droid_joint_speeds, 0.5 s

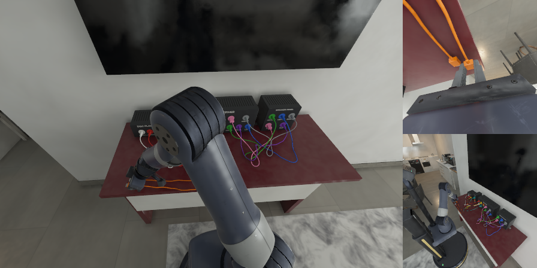R joints -43 41 99 62 24 -95, 374 405 38, 7 56 -82, -99 12 0, 20. Torso joints 403. Base. Head -6 46. Camera 21 146 676, 69 -7 -72, -10 -100 0

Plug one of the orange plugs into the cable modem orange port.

[-0.04, -0.39, -0.25, -1.56, 0.45, 2.06, 1.00, 0.000, 0.000, 0.000, 0.000, 0.00, 0.00]
